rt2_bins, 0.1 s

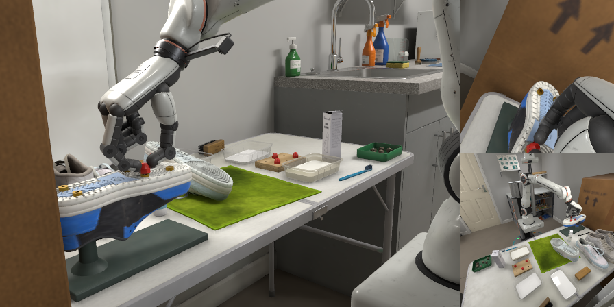R 503 325 860, -1 -1 -100, 22 98 -1, 2, tips 25 49 154, 26 81 157, 9 64 89, -14 61 80, -31 59 73. Base. Camera -112 767 1072, 66 -71 -24, -74 -67 -3

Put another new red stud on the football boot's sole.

0 128 127 128 128 128 107 255 128 128 128 128 128 128 128 128 128 128 128 128 128 128 128 128 128 128
